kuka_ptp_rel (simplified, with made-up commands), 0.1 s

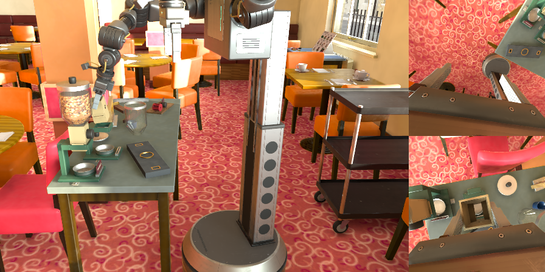R joints 88 -11 -117 57 -72 -10 -8, 633 -30 244, 32 -22 -92, -21 -97 15, 56. L joints -16 132 12 114 -65 33 132, 406 491 516, 0 0 -100, 0 -100 0, 110. Torso joints 913. Base. Camera 584 1456 668, -25 -89 -37, -96 27 1

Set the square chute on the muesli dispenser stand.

R: PTP_REL {A1 -0.03, A2 -0.19, A3 0.01, A4 -0.18, A5 -0.09, A6 0.02, A7 0.01}
R: GRIP(45.6)
L: PTP_REL {A1 0.05, A2 -0.07, A3 -0.12, A4 -0.13, A5 -0.03, A6 0.03, A7 -0.21}
